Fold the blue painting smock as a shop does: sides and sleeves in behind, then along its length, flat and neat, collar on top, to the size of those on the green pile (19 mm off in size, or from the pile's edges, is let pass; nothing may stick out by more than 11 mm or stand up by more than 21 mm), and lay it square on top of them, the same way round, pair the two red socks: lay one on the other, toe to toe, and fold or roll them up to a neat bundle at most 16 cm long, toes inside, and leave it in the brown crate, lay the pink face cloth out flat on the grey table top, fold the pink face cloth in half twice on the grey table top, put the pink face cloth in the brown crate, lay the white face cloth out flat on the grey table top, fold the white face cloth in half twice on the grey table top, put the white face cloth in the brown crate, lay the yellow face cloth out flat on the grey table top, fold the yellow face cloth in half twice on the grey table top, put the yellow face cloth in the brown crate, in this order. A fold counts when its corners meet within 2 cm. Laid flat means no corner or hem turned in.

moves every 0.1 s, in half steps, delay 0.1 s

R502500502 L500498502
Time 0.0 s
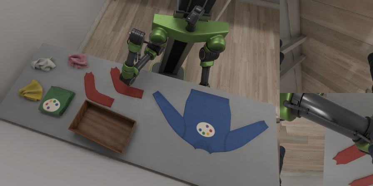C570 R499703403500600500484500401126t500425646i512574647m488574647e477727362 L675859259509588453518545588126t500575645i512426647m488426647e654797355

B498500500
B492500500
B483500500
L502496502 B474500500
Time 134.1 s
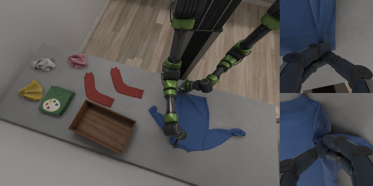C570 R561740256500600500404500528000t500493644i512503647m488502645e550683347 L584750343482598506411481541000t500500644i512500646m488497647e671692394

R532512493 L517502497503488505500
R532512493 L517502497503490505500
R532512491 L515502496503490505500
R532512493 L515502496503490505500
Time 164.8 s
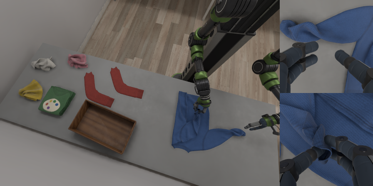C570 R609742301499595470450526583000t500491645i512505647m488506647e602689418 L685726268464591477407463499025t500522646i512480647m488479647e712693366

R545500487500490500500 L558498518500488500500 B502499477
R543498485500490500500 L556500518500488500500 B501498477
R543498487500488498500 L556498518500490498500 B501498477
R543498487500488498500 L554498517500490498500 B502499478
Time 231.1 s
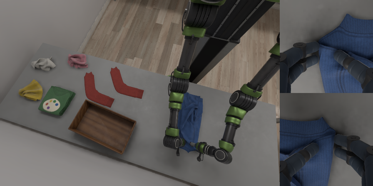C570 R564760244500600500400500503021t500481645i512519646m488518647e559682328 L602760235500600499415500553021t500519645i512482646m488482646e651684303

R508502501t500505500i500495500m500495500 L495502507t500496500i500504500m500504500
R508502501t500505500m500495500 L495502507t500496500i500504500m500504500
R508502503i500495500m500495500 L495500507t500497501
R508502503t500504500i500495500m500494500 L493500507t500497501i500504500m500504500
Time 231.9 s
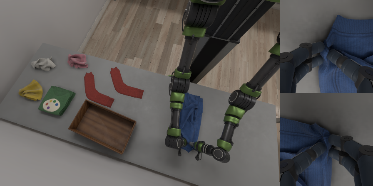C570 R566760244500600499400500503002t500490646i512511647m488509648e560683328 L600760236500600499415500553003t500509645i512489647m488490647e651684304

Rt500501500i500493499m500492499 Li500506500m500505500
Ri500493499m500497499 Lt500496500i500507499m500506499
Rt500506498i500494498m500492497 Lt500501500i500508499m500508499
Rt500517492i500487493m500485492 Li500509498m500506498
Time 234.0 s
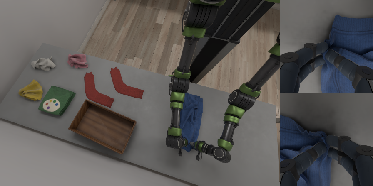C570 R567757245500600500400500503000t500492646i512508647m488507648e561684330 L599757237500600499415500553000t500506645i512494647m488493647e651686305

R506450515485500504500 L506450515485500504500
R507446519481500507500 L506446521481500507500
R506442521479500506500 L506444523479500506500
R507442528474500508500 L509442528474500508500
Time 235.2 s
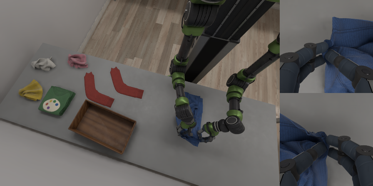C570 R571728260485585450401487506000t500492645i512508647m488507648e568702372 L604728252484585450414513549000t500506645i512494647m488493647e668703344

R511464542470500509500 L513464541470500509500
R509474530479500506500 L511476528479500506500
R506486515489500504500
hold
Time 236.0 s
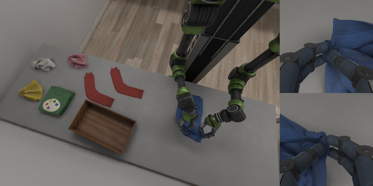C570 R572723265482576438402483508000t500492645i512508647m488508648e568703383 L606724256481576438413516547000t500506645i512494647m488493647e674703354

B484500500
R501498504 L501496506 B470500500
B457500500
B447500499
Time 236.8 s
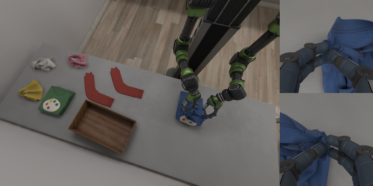C570 R582723299482576438402483509000t500492645i512508647m488507648e577703414 L616723290481576438413516547000t500506645i512494647m488493647e683703384

B460500500
B472500499
B486500500
hold
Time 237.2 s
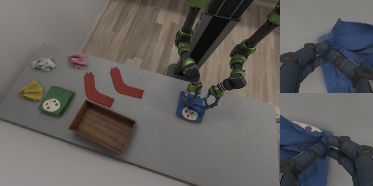C570 R586723314481576438402483509000t500492645i512508647m488507648e583703432 L620723306481576438413516547000t500506645i512494647m488493647e688703402

hold
hold
hold
hold
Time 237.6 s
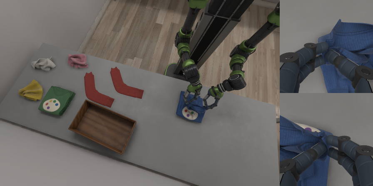C570 R586724312482577438402483508000t500492645i512508647m488507648e583703431 L620724304481577439413516547000t500506645i512494647m488493647e688703402

hold
hold
hold
hold
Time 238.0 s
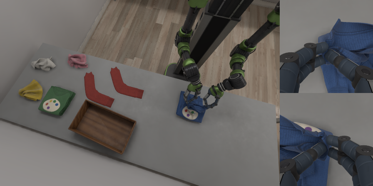C570 R586723313482576438402483509000t500492645i512508647m488507648e583703431 L620723305481576438413516547000t500506645i512494647m488493647e688703402

hold
hold
hold
R504512513491500503500 L502512511491500503500
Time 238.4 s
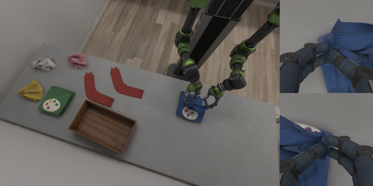C570 R586723313482576438402483509000t500492645i512508647m488507648e583703431 L620724305481576438413516547000t500506645i512494647m488493647e688703402

R506524521481500505500 L505524519481500505500
R509534530474500508500 L510534526474498508500
R511532532472500509500 L509532528472498507500
R511534532472500509500 L509534528472498507500
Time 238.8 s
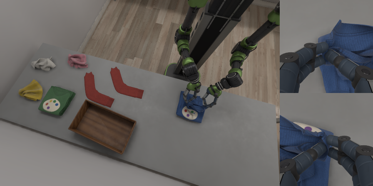C570 R587728316479569430402481511000t500492645i512508647m488507648e583703440 L621728307479569430413519545000t500506645i512494647m488493647e692703409

R511536530472498507500 L508536526474500508500
R507536528474498508500 L508536524474500508500
R507536528476500508500 L508534522476500508500
R507536528477500506500 L508536524476500508500
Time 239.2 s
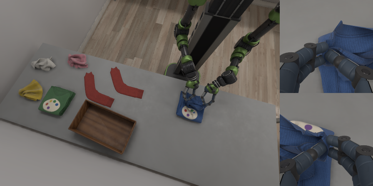C570 R589734321477555420403478513000t500492645i512508647m488507648e583702453 L622734311477556420411522541000t500506645i512494647m488493647e699702418

R507534528477500506500 L508536524476500508500
R508534526477500506500 L508536524476500508500
R506534525477500506500 L508532522477500506500
R503524517485500506500 L508524514
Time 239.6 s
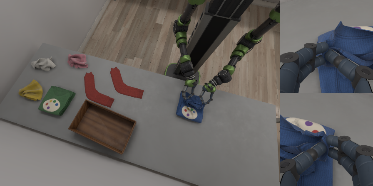C570 R590740325475542413404477517000t500492645i512508647m488508648e581700461 L623740315474542413410523538000t500506645i512494647m488493647e704700424

L503510507491500503500
R502502502498500502500 L502502502
hold
hold
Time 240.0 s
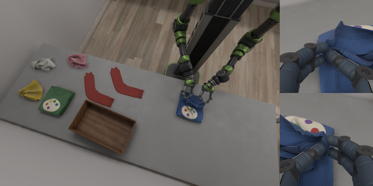C570 R590742327474537411405476518000t500492645i512508647m488508648e580699463 L624742316474537411410524536000t500506645i512494647m488493647e706699426

hold
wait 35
R501506506496500501500 L501506504496500501500
R502512513491500503500 L505512509493500503500
R501518516489500502500 L506518513489500502500
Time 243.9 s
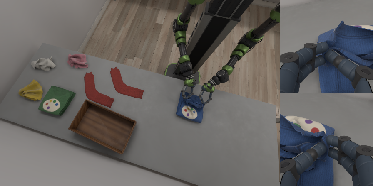C570 R590743327474535410405476518000t500492645i512508647m488508648e580699464 L624743317474535410410524536000t500506645i512494647m488493647e707699426

R501518516489500502500 L508518514489500502500
R501518516489500504500 L506520513489500502500
R503518517489500504500 L506518513489500504500
R503518517491500503500 L506518513491500503500
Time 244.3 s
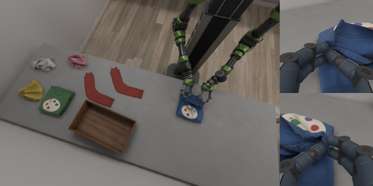C570 R590746330473529408405475520000t500492645i512508647m488508648e579698466 L625746319473529408409525534000t500506645i512494647m488493647e708698427

R502516514494500501500 L508516512491500503500
R502516514494500501500 L508516512
R502516514493500503500 L508514512494500501500
R502516514493500503500 L506514511496500501500
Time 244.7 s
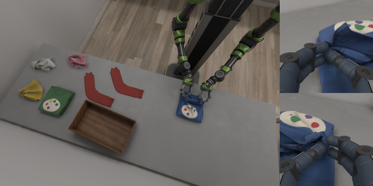C570 R591749332473525407405475521000t500492645i512508647m488508648e579698467 L626749321473525407409525533000t500506645i512494647m488493647e709698427

R500514514 L507514509496500501500
L505510507496500501500
R501504504498500500500
hold
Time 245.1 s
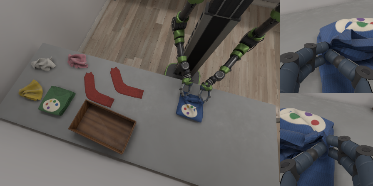C570 R591751334472523407406475522000t500492645i512508647m488508648e578698468 L627751322473522406409525533000t500506645i512494647m488493647e710698428

hold
hold
hold
R497504506t500526485m500476487 L504506501t500476485
R493510507t500517490i500486493m500484491 L508510501t500484490i500513492m500513492
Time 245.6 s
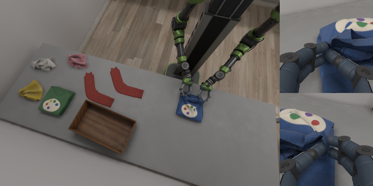C570 R591751334472522406406475522000t500492645i512508647m488508648e578698467 L627751322473522406409525533000t500506645i512494647m488493647e710698428

R490512508t500501497i500501497m500500496 L512510502t500501497i500498497m500498497
R491508507t500489500i500511499m500511498 L512508502t500514500i500487499m500488499
R491506507t500486501i500513500m500513499 L512504500t500516501i500485500m500487500
R493504507t500486501i500512501m500513500 L510504500t500516502i500486501m500487501
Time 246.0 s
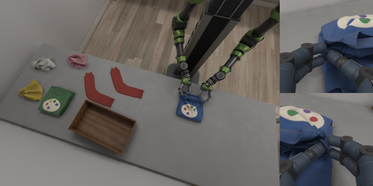C570 R589753335472522406406475522013t500484645i512515646m488514646e579697468 L629753322473522406409525533013t500515644i512486646m488485646e709698429

R495502505t500494501i500506501m500506501 L508502501t500507501i500494501m500494501
R497500506i500501500 Lt500501501
Lt500499500
R499498504t500501500 L502498502m500501500
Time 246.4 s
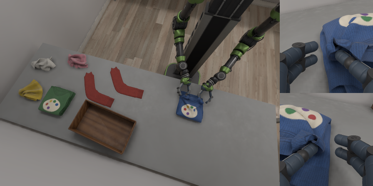C570 R588753336473522406406475522025t500478646i512520646m488521647e580697469 L630753322472522406409525533025t500522646i512479646m488479646e709698429

Lt500499500
hold
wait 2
R502500511 L504500511
R505502519 L507500519
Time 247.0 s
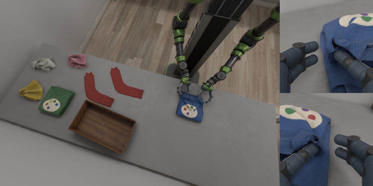C570 R588753337472522406406475522024t500479646i512520646m488520647e580697469 L630753323473522406409525533024t500521646i512480647m488480646e709697430

R505502527 L510500526
R507500528 L510500526
R507500528 L510500526
R507500528 L509502528
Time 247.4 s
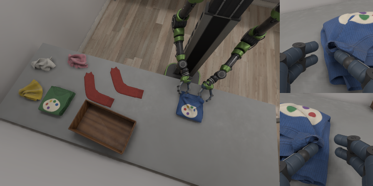C570 R589754340472522406406475522024t500479646i512520646m488520647e578696472 L632753326473522406409525533024t500521646i512480647m488480646e712696431

R507498530502500500500 L511500528502500500500
R507496530504500499500 L511496530504500499500
R507496532504500499500 L513496533504500499500
R509496532504500499500 L513496533506500499500
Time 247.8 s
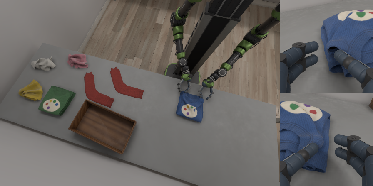C570 R590753346472524407406475521024t500479646i512520646m488520647e575693477 L634753332473524407409525533024t500521646i512480647m488480646e718694434

R509496532504500499500 L511496532506500499500
R509494530506500499500 L511494530507500497500
R506486525509500497500 L509486528507500497500
R504478521511500496500 L508478524511500498500
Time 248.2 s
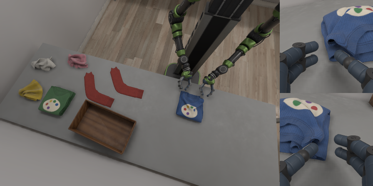C570 R592753351473527408405475521024t500479646i512520646m488520647e571692479 L636753337473527408409525534024t500521646i512480647m488480646e722692435

R505470517513500496500 L505470519513500496500
R505468517515500496500 L507466519515500496500
R504472513513500496500 L506472515511500496500
hold
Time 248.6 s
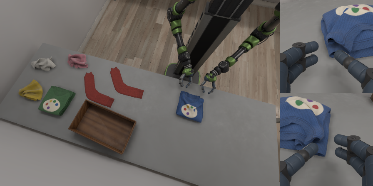C570 R593748355474534410405476518024t500479646i512520646m488520647e569689483 L637748341473534410410524536024t500521646i512480647m488480646e727689436

hold
R500500500
hold
hold
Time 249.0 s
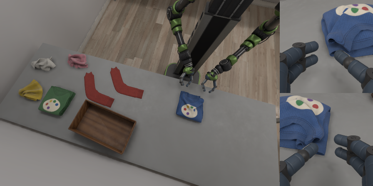C570 R593747356474537411405476518024t500479646i512520646m488520647e568688485 L637747343473537411410524537024t500521646i512480647m488480646e728688437

hold
R499486484507502493500 L492486486510498502500
R496472467514504488500 L485472471520496503500
R494462454517506485500 L479462460526494504500
R492460452519506483500 L479460458526492502500
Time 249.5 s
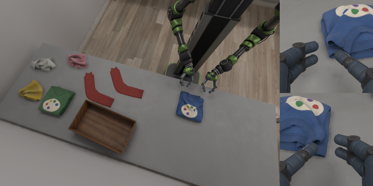C570 R593745354475541413404479518024t500479646i512520646m488520647e571689484 L636745341474541413410521537024t500521646i512480647m488480646e726689438

R494460452521506481500 L479460458526492502500
R492462450521508481500 L479462458528492503500
R492468450519508483500 L479468456528492505500
R492476450519510483500 L478476454526492504500
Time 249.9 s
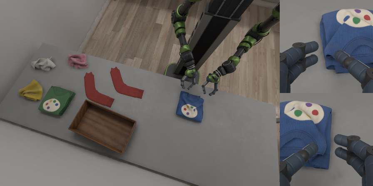C570 R592738345477555420403487520024t500479646i512520646m488520647e578693478 L632738333477555419408513536024t500521646i512480647m488480646e717693436

R492482450519510483500 L478482454526492504500
R493482448521510481500 L478482452526490502500
R491482448520510481500 L478482452528490503500
R492484450519510483500 L480484454526490502500
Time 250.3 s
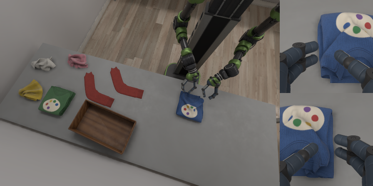C570 R591734335479568430403496525024t500479646i512520646m488520647e582699463 L628734324480568429405504531024t500521646i512480647m488480646e705699426

R494490466 L487490469518494503500
R499494484507502495500 L494494487
hold
hold
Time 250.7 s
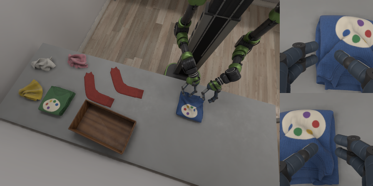C570 R590733329481574436404500528024t500479646i512520646m488520647e583701456 L626733319481575436404500528024t500521646i512480647m488480646e700701421

R499498504
R498500502 L498500500500500498500t500504500i500496500m500496500
R486500502502500500500 L483504491511500496500t500506500i500494500m500494500
R473498501504500499500 L466508484524500492500i500495500
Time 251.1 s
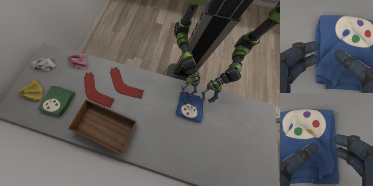C570 R590733330481574436404500528024t500479646i512520646m488520647e583701456 L626733319481575436404500528025t500521646i512479647m488480646e700701421

R463498502 L455510478534500492500
R461498501504500499500 L453510476536500490500
R461500501504500499500 L453510476537500488500
R461498501506500499500 L453510478537500488500
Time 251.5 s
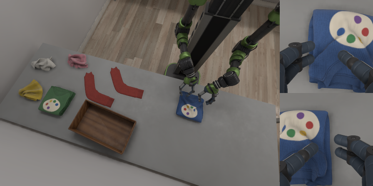C570 R583733330482576438404500528024t500479646i512520646m488520647e585702454 L618735315486587452404500528035t500527646i512474647m488474646e689703404

R461498503506500499500 L453510478537500488500
R463498502504500499500 L455510476536500490500
R473500503 L463516479532500491500
R485498504502502500500 L472522483526500492500
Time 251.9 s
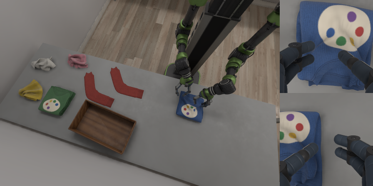C570 R577733330483578440404500528024t500479646i512520646m488520647e586702452 L611737311492595470404500528036t500527646i512474647m488474646e681702392

R493498503 L482528489521500494500
R497498504 L484528489521500494500
R497498504500500500500 L484530489521500494500
R495498503 L484528489519500495500
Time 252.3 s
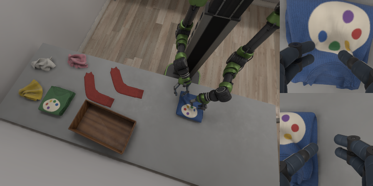C570 R575733330482579441404500528024t500479646i512520646m488520647e587702451 L606742309496599485404500528036t500527646i512474647m488474646e674700382

L489526492513500496500
L494522497
L500518500502500500500
L502516502
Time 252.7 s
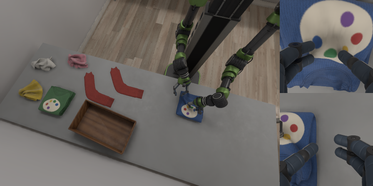C570 R574733330482579441404500528024t500479646i512520646m488520647e587702451 L604747307499600495404501528036t500527646i512474647m488474646e670698376

L502516502
L502518502
L500518502
L500518502
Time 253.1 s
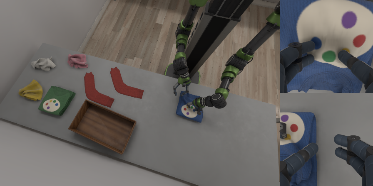C570 R574733330482579441404500528024t500479646i512520646m488520647e587702451 L604751307499600495404500528036t500527646i512474647m488474646e670698376

L500516502
L502516502
hold
hold
